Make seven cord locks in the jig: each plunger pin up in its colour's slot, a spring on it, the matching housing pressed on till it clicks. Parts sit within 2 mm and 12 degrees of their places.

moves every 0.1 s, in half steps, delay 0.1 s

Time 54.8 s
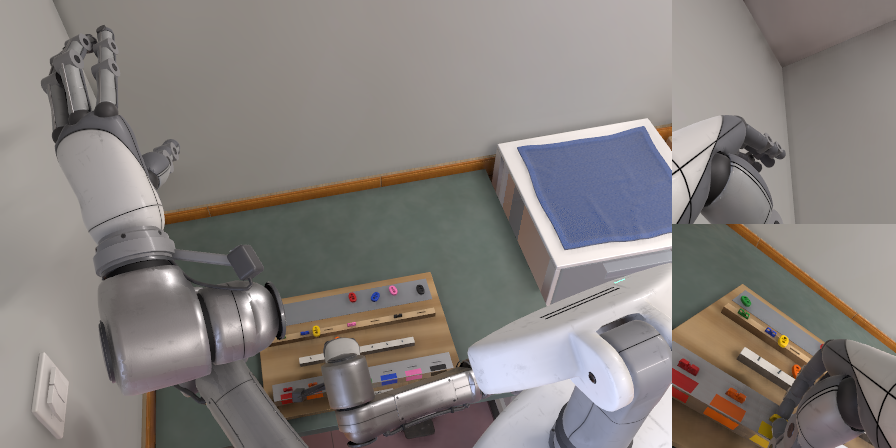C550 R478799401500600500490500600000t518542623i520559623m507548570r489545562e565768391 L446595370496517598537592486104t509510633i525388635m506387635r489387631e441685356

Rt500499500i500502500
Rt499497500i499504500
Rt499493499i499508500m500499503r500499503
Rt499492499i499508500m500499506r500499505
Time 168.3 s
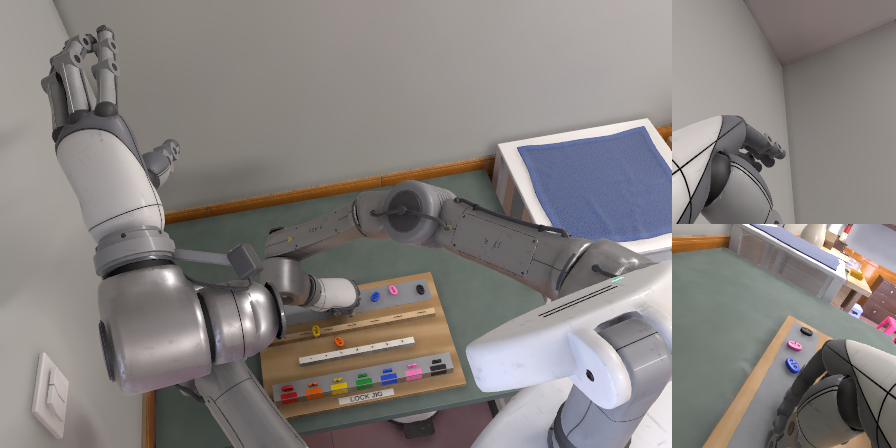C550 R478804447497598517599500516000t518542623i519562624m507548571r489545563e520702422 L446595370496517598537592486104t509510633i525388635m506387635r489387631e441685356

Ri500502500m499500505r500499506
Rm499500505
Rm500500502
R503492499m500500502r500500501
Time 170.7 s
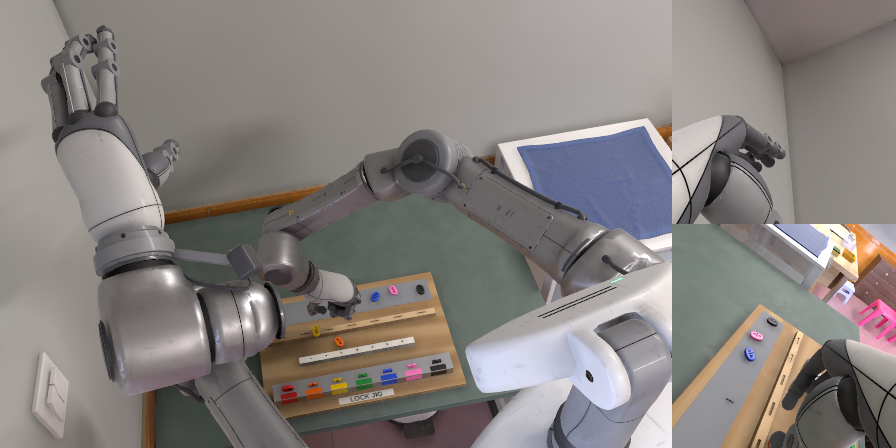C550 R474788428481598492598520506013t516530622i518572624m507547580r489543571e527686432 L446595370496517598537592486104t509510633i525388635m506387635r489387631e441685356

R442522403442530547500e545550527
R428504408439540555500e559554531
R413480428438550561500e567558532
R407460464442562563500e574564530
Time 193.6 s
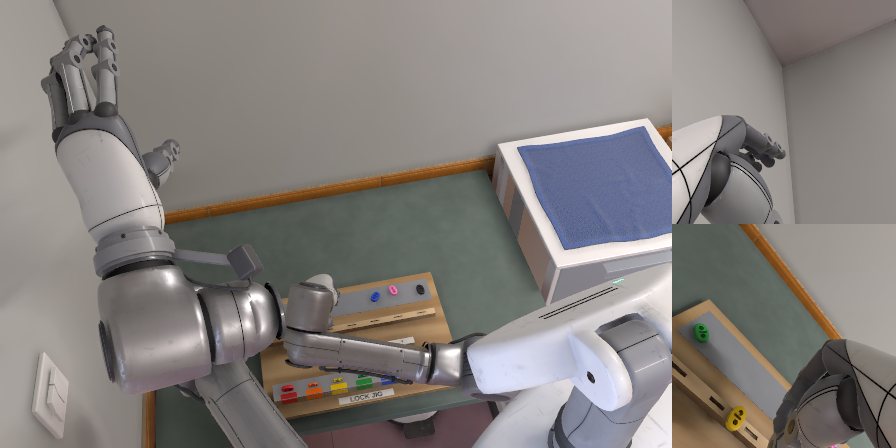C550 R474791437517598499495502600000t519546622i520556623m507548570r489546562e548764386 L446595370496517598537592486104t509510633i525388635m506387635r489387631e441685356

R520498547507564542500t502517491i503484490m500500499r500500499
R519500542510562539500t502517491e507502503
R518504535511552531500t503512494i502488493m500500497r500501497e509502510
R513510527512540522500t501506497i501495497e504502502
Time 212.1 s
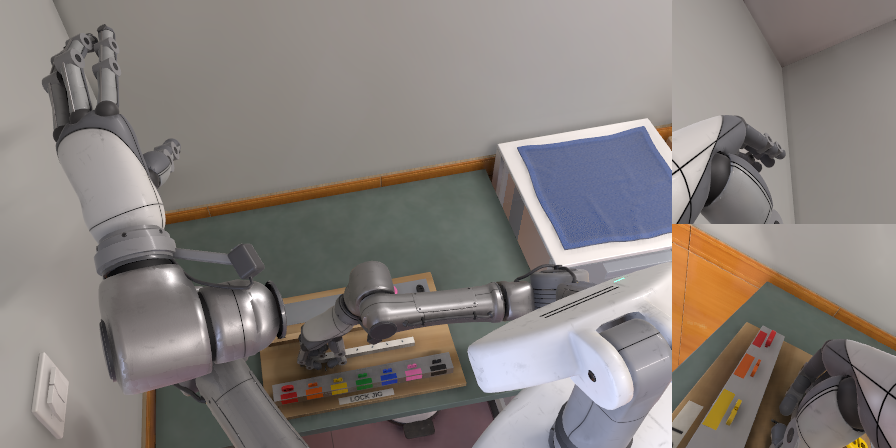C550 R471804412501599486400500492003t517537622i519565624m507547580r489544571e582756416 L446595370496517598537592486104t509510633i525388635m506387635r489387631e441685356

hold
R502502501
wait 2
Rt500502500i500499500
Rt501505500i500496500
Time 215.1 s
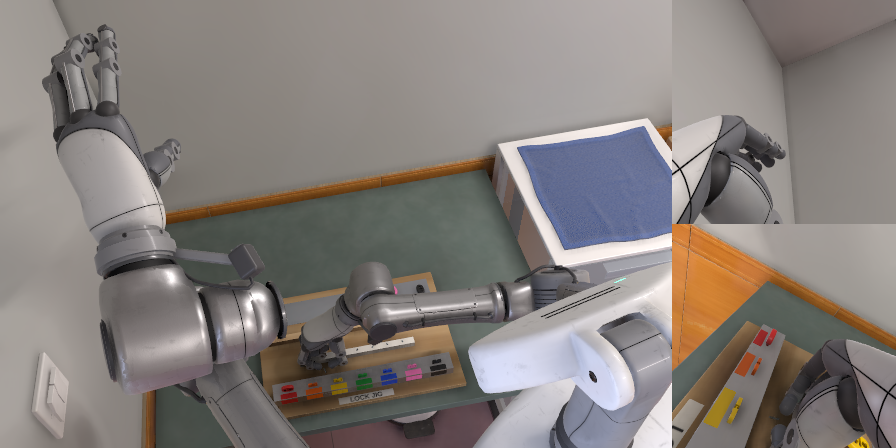C550 R471804412501599487400500492004t517536622i519566624m507547580r489544571e582756416 L446595370496517598537592486104t509510633i525388635m506387635r489387631e441685356

R500484500t500501499i500499499
R498480499498498499500t499496500i499503500
R497480503496498500500t499493501i499505501
R496482505494498500500i499505501
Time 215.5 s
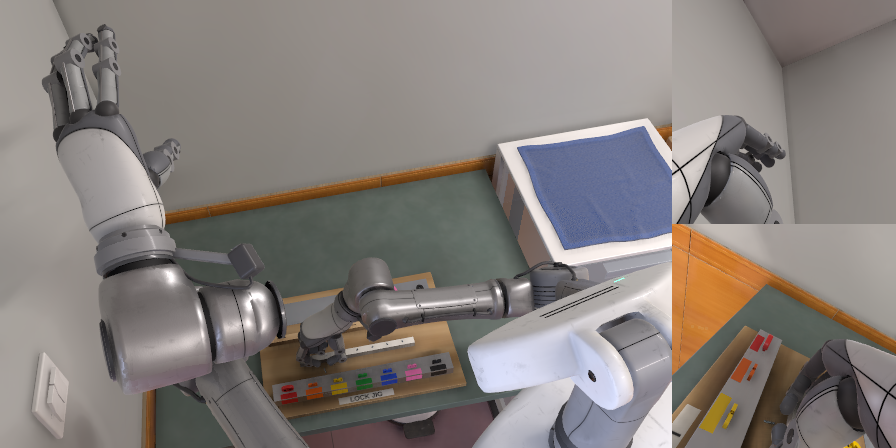C550 R470801412501599485400500492007t517535622i518567623m507547580r489544571e582755417 L446595370496517598537592486104t509510633i525388635m506387635r489387631e441685356

R496488505
R497492503498498499500
hold
R501496498
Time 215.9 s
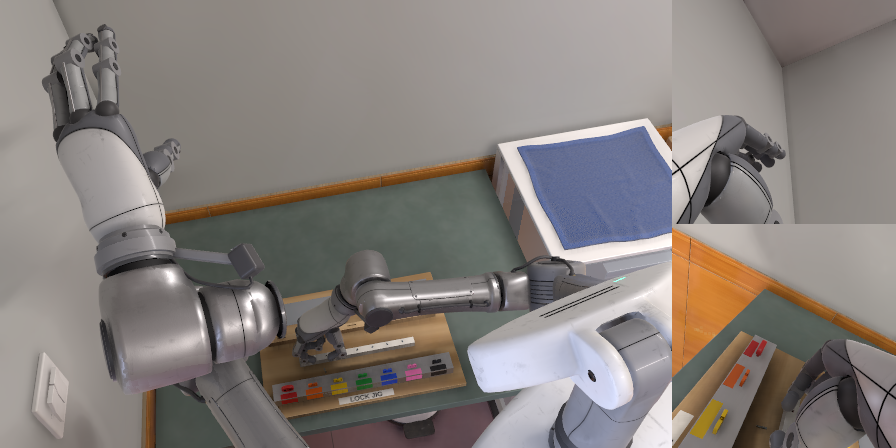C550 R470799413502599483400500490011t516531623i518570624m507547580r489544571e581753419 L446595370496517598537592486104t509510633i525388635m506387635r489387631e441685356

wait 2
R502500496500498500500t500502500i500498500
R503502493500494500500t501506500i501495500
R505504489500486500500
R506506485500482500500t500503499i500497499
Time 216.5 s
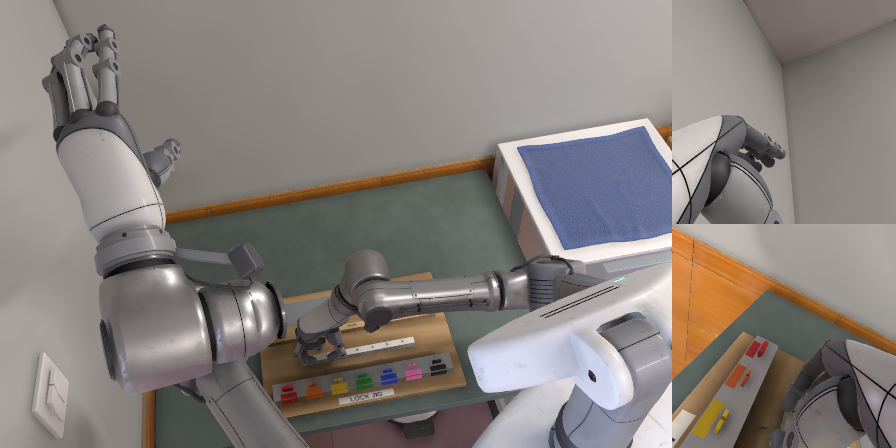C550 R470800413503599483401500487007t517535623i518567624m507547580r489544571e581753419 L446595370496517598537592486104t509510633i525388635m506387635r489387631e441685356

R505504489500484500500t501509497i501491496m500500498r500500498
R503502493500490500500t500501500i500499500m500500501r500499500
R502506494t500499501r500500501
R502510496
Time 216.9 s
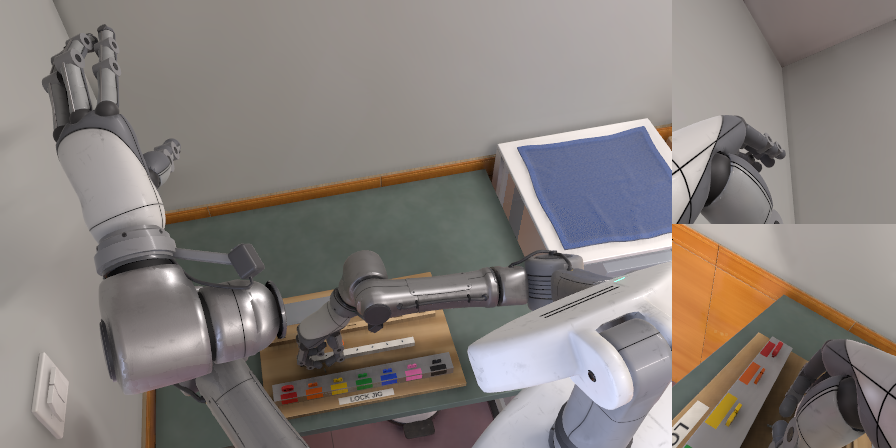C550 R471801411504599483403500478000t518540621i519562622m507546579r489543570e580752421 L446595370496517598537592486104t509510633i525388635m506387635r489387631e441685356

R501512498
R501510498
R501508498
R501504498
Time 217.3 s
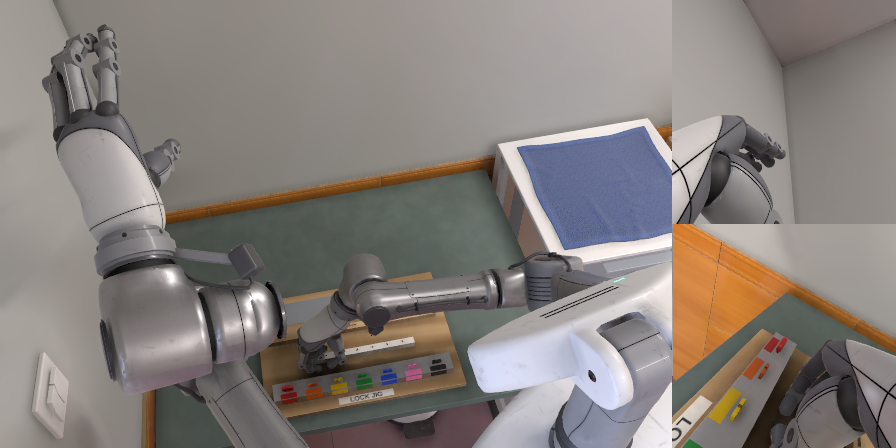C550 R471804411504598483403500478003t517537623i519565624m507547580r489544572e580753420 L446595370496517598537592486104t509510633i525388635m506387635r489387631e441685356

R501502498
R501502498
hold
R501502498
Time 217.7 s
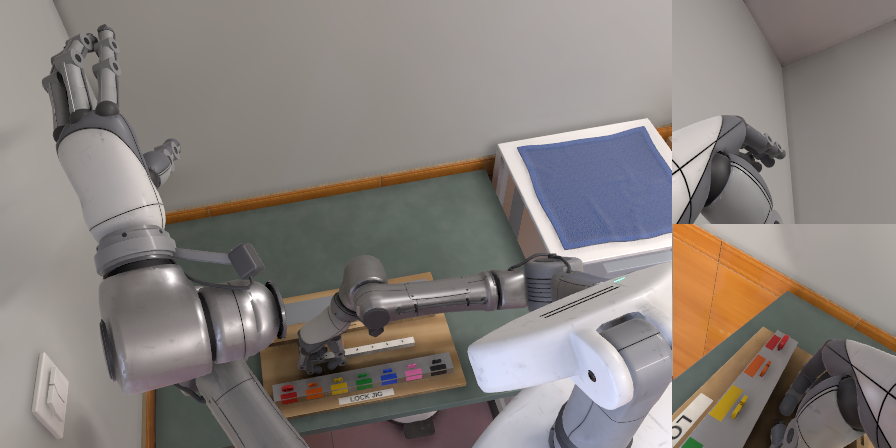C550 R471804411504599483402500478003t517537622i519564623m507547580r489544572e580753420 L446595370496517598537592486104t509510633i525388635m506387635r489387631e441685356

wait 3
Rt501502500i500499501
Rt501505500i500496501
hold
Rt501505500i501495500
Rt501505500i501494500
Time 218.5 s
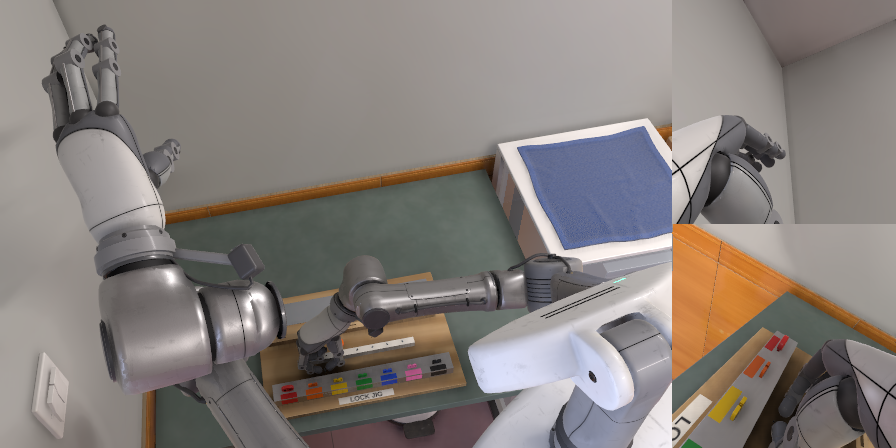C550 R470804410504599483403500478000t518541622i519562624m507547580r489544572e580753420 L446595370496517598537592486104t509510633i525388635m506387635r489387631e441685356

R504502500t501505500
Ri500495500
R504502500500500500500t501507497i501493496m500500499r500500499
Rt502514494i503485492m500500497r500500497
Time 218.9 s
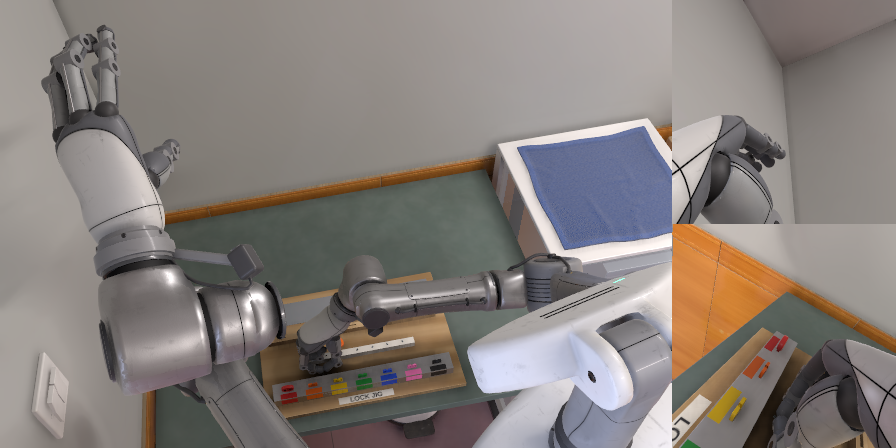C550 R470804411504599483403500478000t519545623i519559625m507547580r489544572e580753420 L446595370496517598537592486104t509510633i525388635m506387635r489387631e441685356

R503502499t502516493i503484491m500500496
Rt502515493i503486492r500500497
Rt502515493i503485492m500500497r500500497
Rt502516492i503485491m500500497r500500497
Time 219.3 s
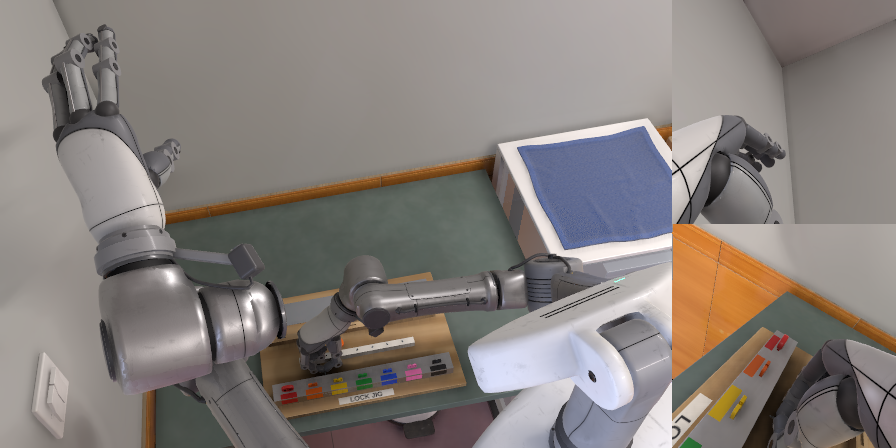C550 R470804411504599483403500478000t519546622i519557623m507547576r489544568e580753420 L446595370496517598537592486104t509510633i525388635m506387635r489387631e441685356

Rt502517492i503484491m500500497r500500497
Rt502518491i503484490m500500497r500500497
Rt502518491i503483490m500500497r500501497
Rt502519490i503482489m500500497r500501497
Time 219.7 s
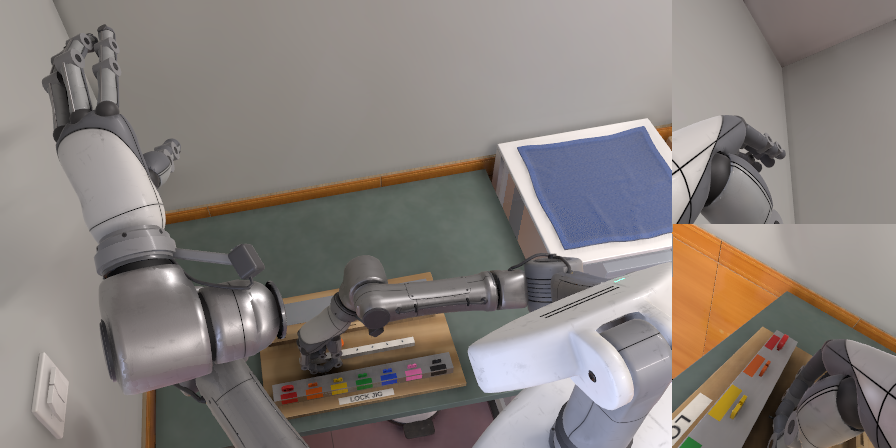C550 R470804411504599483403500478000t519546622i520557623m507547572r489544564e580753420 L446595370496517598537592486104t509510633i525388635m506387635r489387631e441685356

R502498496t502519490m500500497
R501496498t502519490m500501497r500501498
R501494498t502517491i503484490r500501498
R501492498t501512495i502489494m500501498
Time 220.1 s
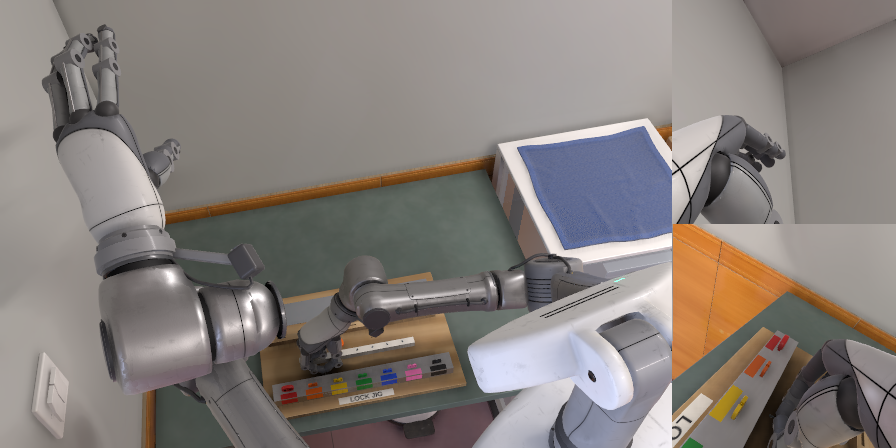C550 R470804411504598483403500478000t519546622i520556623m507547569r489545562e580753420 L446595370496517598537592486104t509510633i525388635m506387635r489387631e441685356

Rt501509496i502491495m500501499r500501499
R501496498t501511495i502489494
Rt502514494i502487493
Rt502515493i501485491
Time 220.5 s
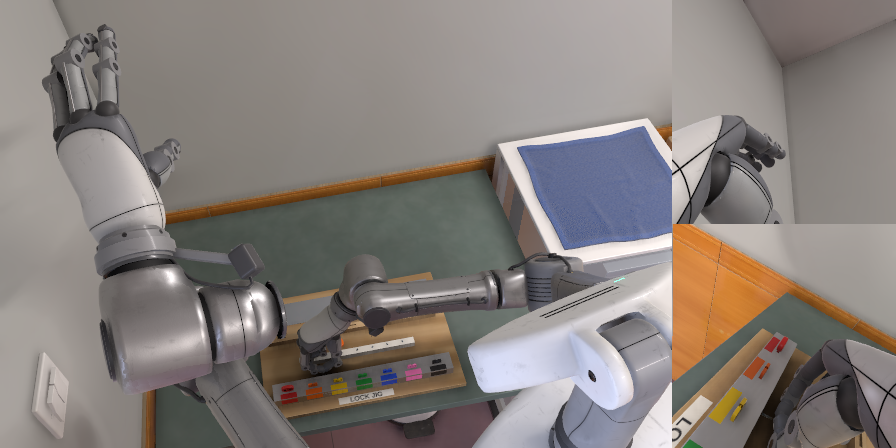C550 R470803410504598483403500478000t519547622i522557624m507548568r489546560e580753420 L446595370496517598537592486104t509510633i525388635m506387635r489387631e441685356

Rt502517492i502484490
Rt502519490i504482488
Rt503513494i503487492m500501498r500501498
Rt502509495i502491494m500500498
R501496498502500501500t500502497i501497496m500499501r500499501
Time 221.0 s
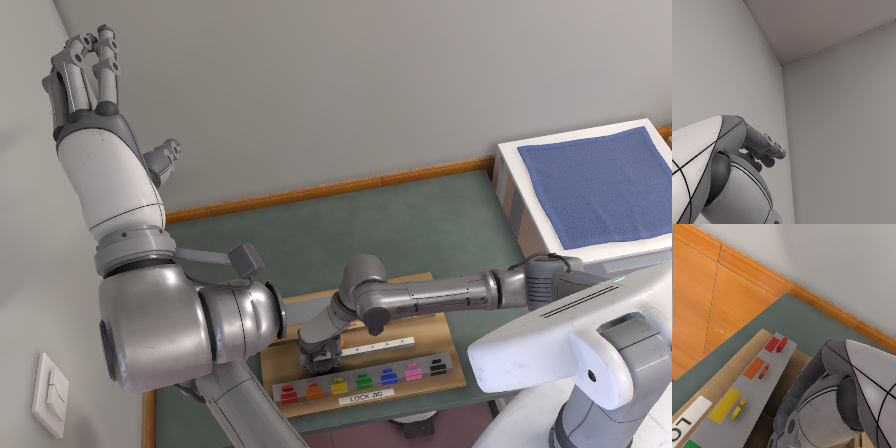C550 R470803410504598483403500478000t519547622i519557623m507549566r489547559e580752420 L446595370496517598537592486104t509510633i525388635m506387635r489387631e441685356

R502494496504502502500t499491499i500508499m500499505r500496507
R502492494510504502500t497483501i498515501m499499508r500497511
R503488493516506502500t497484502i498515502m499497509r500498509
R502486490520506504500m500499508r500500506
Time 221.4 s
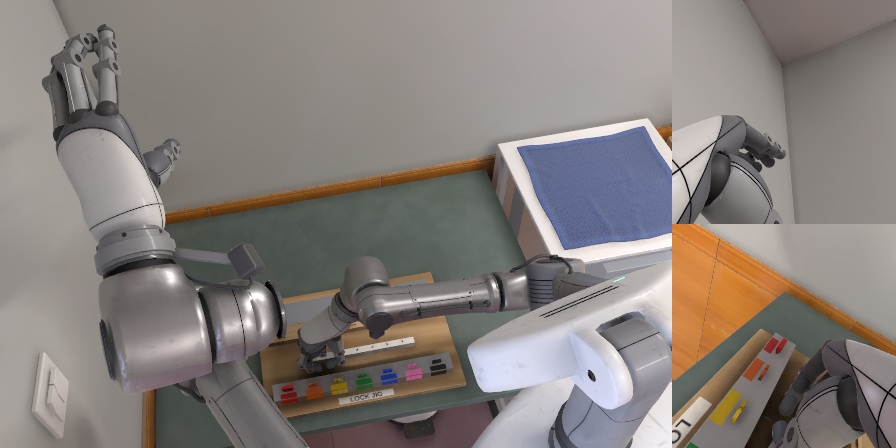C550 R471801410502600492402500481012t516531622i518571624m507546575r489543569e581754419 L446595370496517598537592486104t509510633i525388635m506387635r489387631e441685356

R502486490520506504500t500497500i500502500m500500506r500500503
R500490494514504503500
R502496496
R502498496502500501500t500501500i500499500
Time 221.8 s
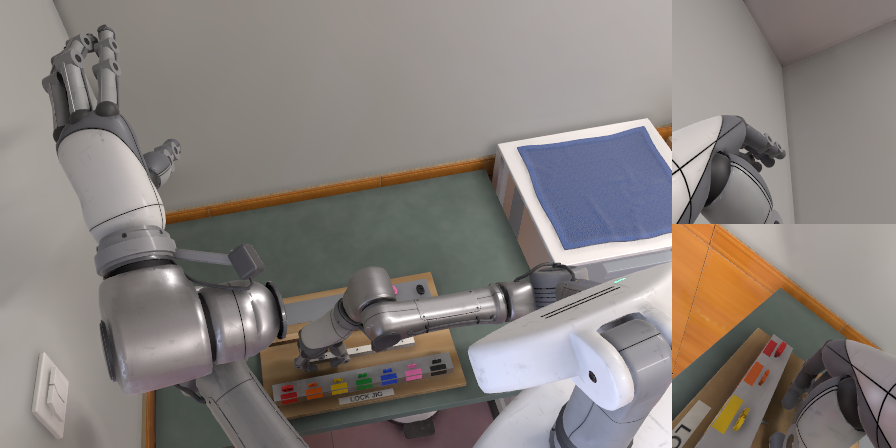C550 R471800410500600499401500483014t516530622i518572624m507547580r489544571e582756416 L446595370496517598537592486104t509510633i525388635m506387635r489387631e441685356

hold
hold
R501498498t500501500i500499500
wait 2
R501500498t500503500i500497500
R502502496500502500500t501505500i500495500
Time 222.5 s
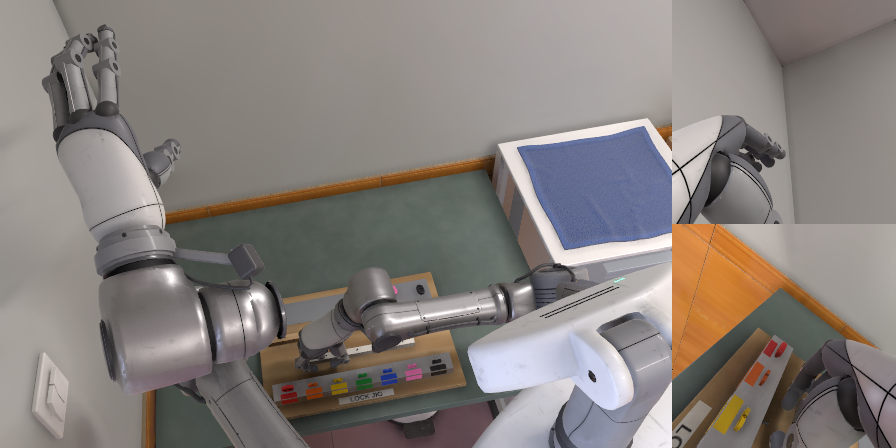C550 R471800410500600500401500483012t517531622i518570624m507547580r489544571e582756416 L446595370496517598537592486104t509510633i525388635m506387635r489387631e441685356

R501504492i500495500
R502506490498502499500t500501500i500499500
R501506492498502499500t500505499i501494498m500500499r500500499
R502504494t500501500i500498500m500500501r500499500
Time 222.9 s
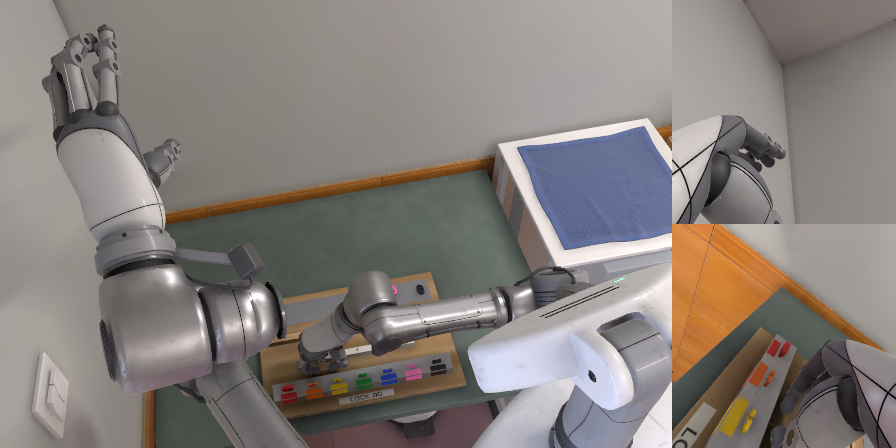C550 R471802408500600499401500485006t517535622i518567624m507547580r489544571e583757415 L446595370496517598537592486104t509510633i525388635m506387635r489387631e441685356

R502506496t500503499i500497499m500501500r500500499
R501508498t500508498i501493497m500500498r500500498
R501508498t500500501i500500501m500500501r500500501
R502506496i500501501m500500501r500500501
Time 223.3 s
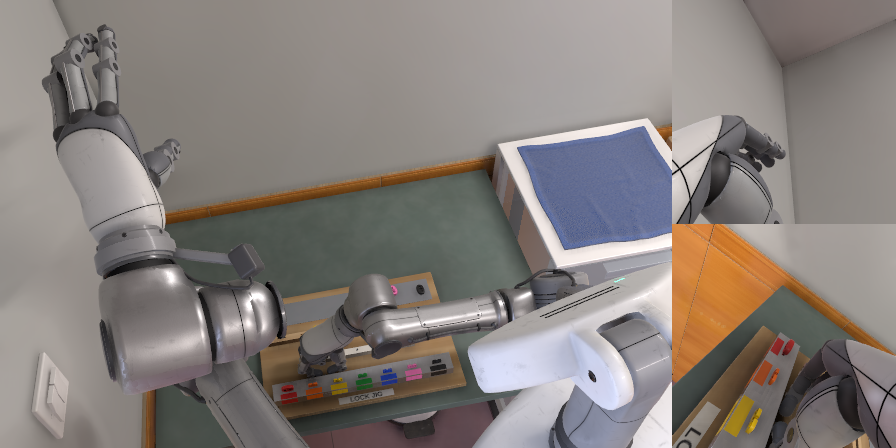C550 R471803408500600499401500485000t518541621i519561622m507547578r489543570e583758414 L446595370496517598537592486104t509510633i525388635m506387635r489387631e441685356

hold
R501502498
Rt500499500
R503502499
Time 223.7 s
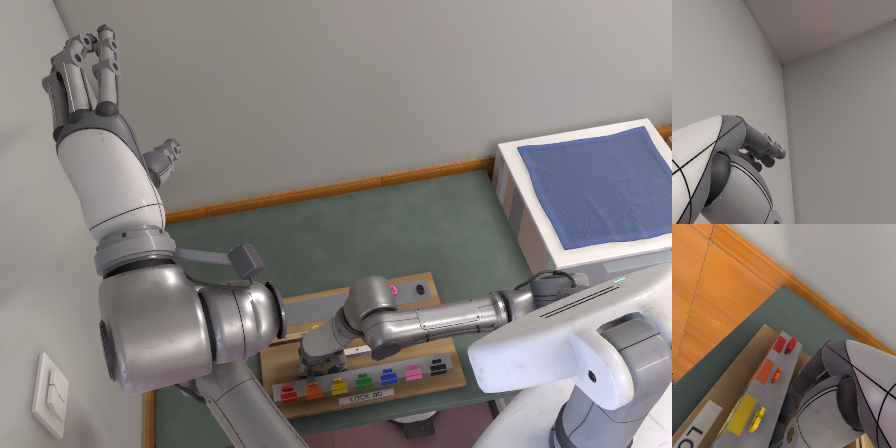C550 R471804408500600499401500485002t517537623i519564623m507547580r489543571e583758414 L446595370496517598537592486104t509510633i525388635m506387635r489387631e441685356

hold
Ri499501501
hold
hold
R502502501494500498500
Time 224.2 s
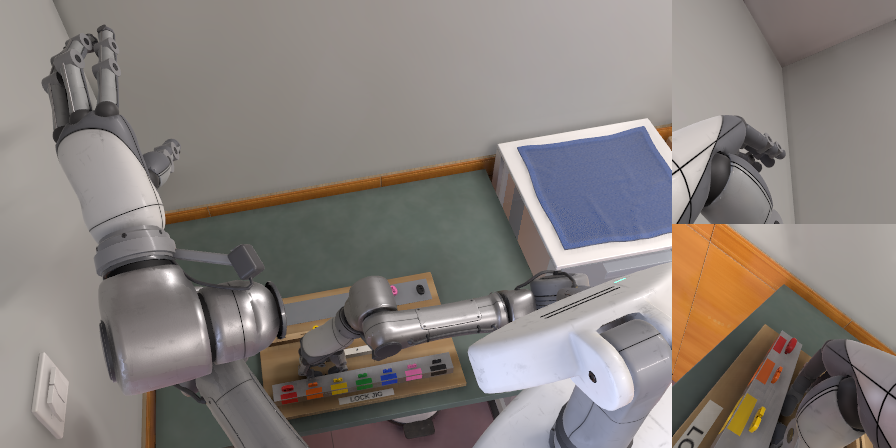C550 R471804408500600499401500485003t517537622i519564623m507547580r489543571e583758414 L446595370496517598537592486104t509510633i525388635m506387635r489387631e441685356

R502502501490500498500
R502502501492500499500
hold
hold
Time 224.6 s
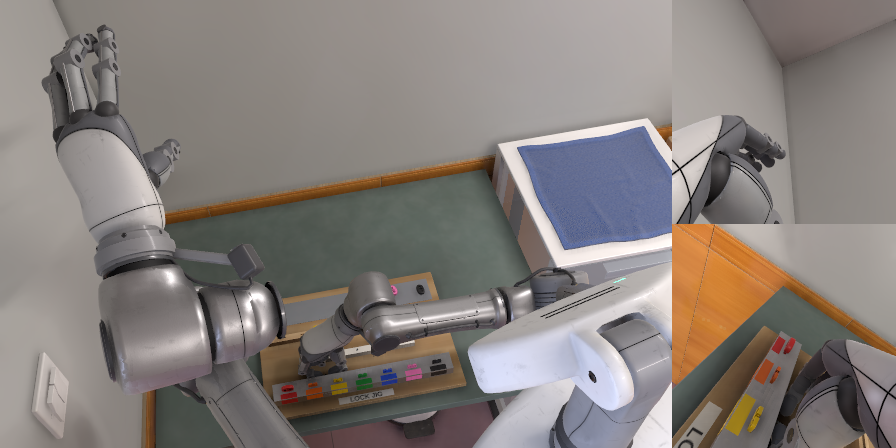C550 R471804408501600493401500485003t517537622i519564623m507547580r489543571e582757415 L446595370496517598537592486104t509510633i525388635m506387635r489387631e441685356

hold
Rt500504500i500497501
Rt501505500i501496501
Rt501505500i501495500
Rt501505500i501494500
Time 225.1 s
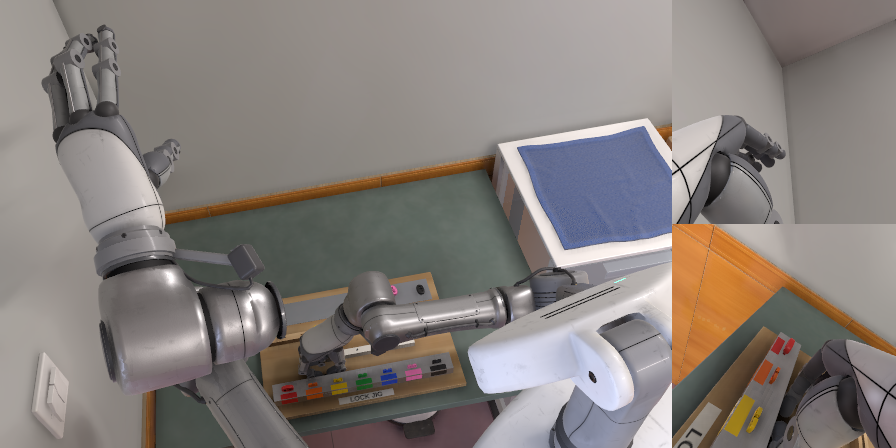C550 R471804408501600493401500485000t518541623i519563624m507547580r489543571e582757415 L446595370496517598537592486104t509510633i525388635m506387635r489387631e441685356

Rt501505500i500494500
Ri500495500
Rt500502499i500498499
Rt500505498i501494497m500500498r500500498
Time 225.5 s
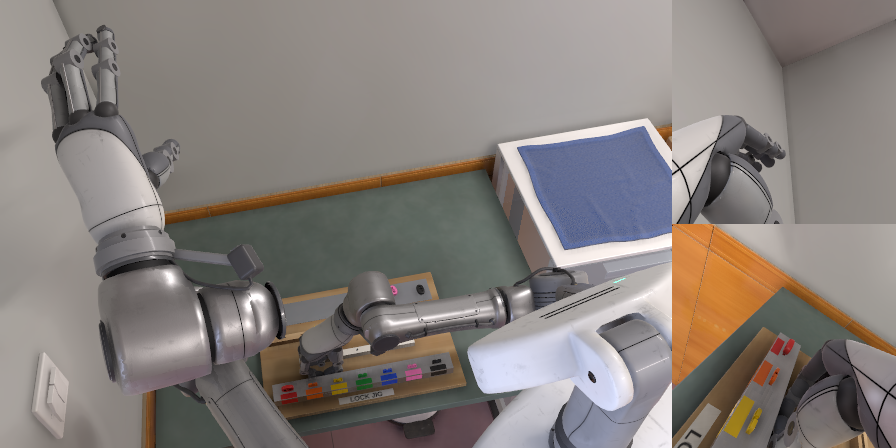C550 R471804408501600493401500485000t519545623i519559624m507547580r489543571e582757415 L446595370496517598537592486104t509510633i525388635m506387635r489387631e441685356

Rt500506498i501493497m500500496r500500497
Rt500503499i500496499r500500497
Rt500504499i501495499m500500497r500500497
Rt500505498i501494498m500500497r500500497
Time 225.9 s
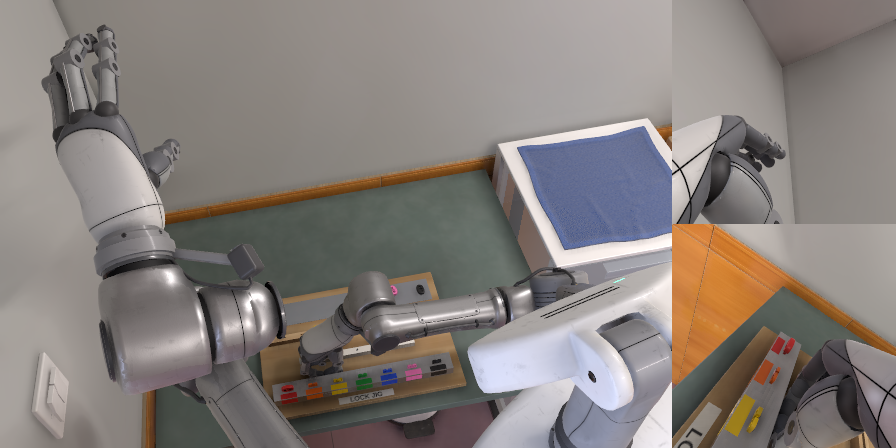C550 R471804408501600493401500485000t519546622i519559624m507547576r489543568e582757415 L446595370496517598537592486104t509510633i525388635m506387635r489387631e441685356

Rt500505498m500500497r500500497
Rm500500497r500500497
Rm500500497r500501497
hold
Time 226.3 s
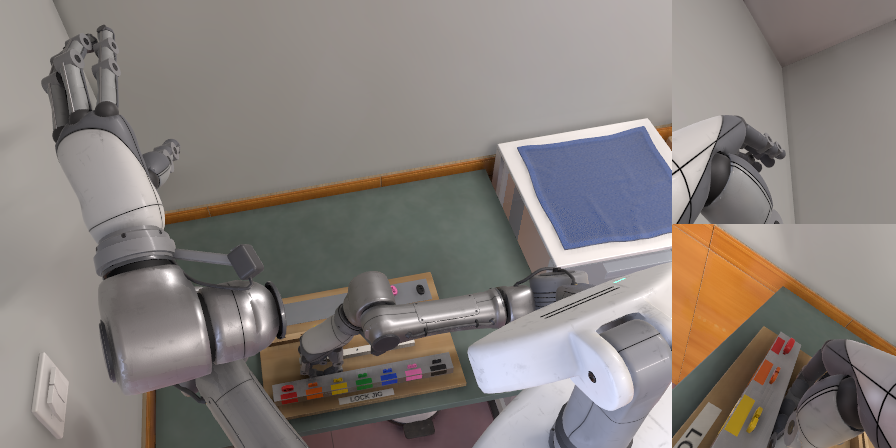C550 R471804408501600493401500485000t519546622i519558624m507547572r489544564e582757415 L446595370496517598537592486104t509510633i525388635m506387635r489387631e441685356

R503500499r500502499
Rm500500501r500501501
R503498499
hold
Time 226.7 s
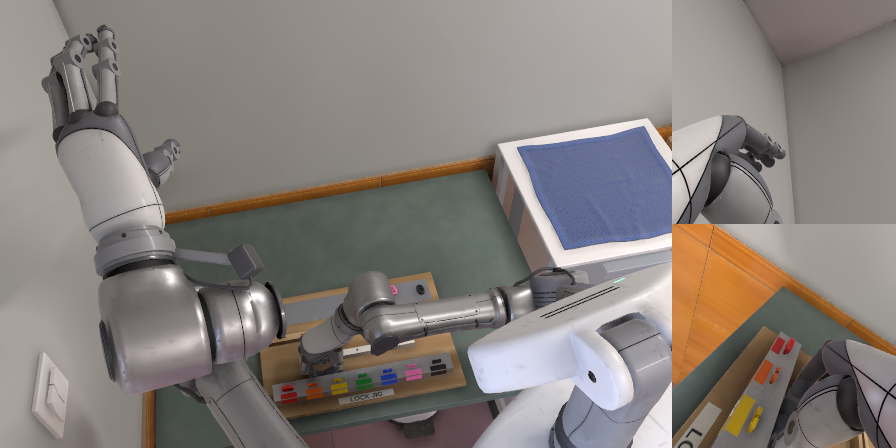C550 R471804408501600493401500485000t519546622i519558624m507547572r489545564e582757415 L446595370496517598537592486104t509510633i525388635m506387635r489387631e441685356

hold
hold
hold
Ri501494497
hold
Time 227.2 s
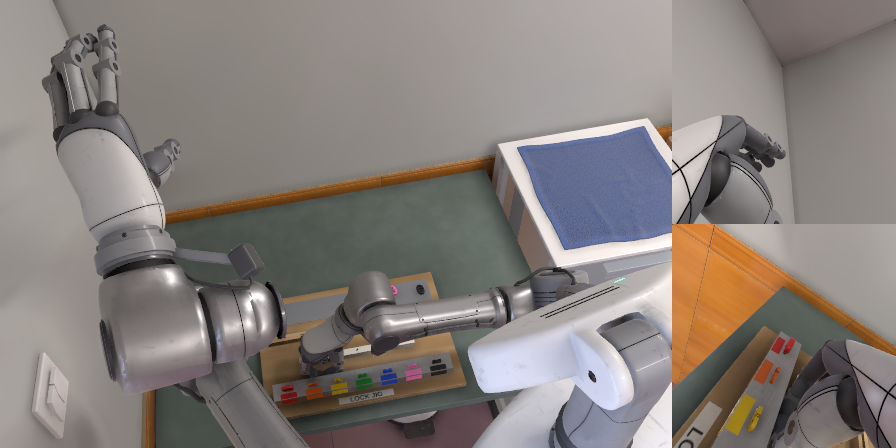C550 R471804408501600493401500485000t519546622i519558624m507547572r489545564e582757415 L446595370496517598537592486104t509510633i525388635m506387635r489387631e441685356

hold
Rt500506498
R501496498t501507497i502493496m500501499r500500499
R500494500t501507497i502492496m500501498
